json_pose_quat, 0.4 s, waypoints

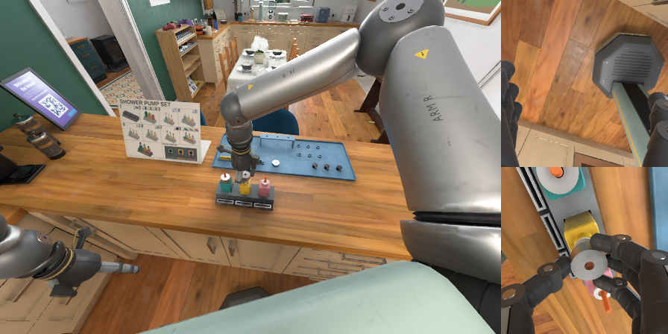R 529 -82 1088, 8 -7 -99, 83 -55 10, 30, tips 0 -21 144, 23 14 145, 0 27 147, -23 15 145. L 299 362 1038, 0 0 -100, 0 -100 0, 126, tips 0 76 145, 23 -74 147, 0 -74 147, -23 -74 147. Base. Camera 132 -14 1588, 65 -15 -75, -22 -98 0
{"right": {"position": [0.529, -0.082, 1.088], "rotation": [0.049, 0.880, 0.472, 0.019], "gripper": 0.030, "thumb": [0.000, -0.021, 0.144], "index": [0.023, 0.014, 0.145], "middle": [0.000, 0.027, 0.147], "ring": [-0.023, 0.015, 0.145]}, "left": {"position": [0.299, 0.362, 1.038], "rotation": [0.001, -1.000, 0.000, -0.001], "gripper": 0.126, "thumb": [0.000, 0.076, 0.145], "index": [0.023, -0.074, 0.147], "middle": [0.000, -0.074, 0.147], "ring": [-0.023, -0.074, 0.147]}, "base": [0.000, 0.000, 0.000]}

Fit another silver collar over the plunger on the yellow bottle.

{"right": {"position": [0.529, -0.082, 1.085], "rotation": [0.049, 0.880, 0.472, 0.020], "gripper": 0.016, "thumb": [0.000, -0.010, 0.141], "index": [0.023, 0.013, 0.144], "middle": [0.000, 0.007, 0.141]}}
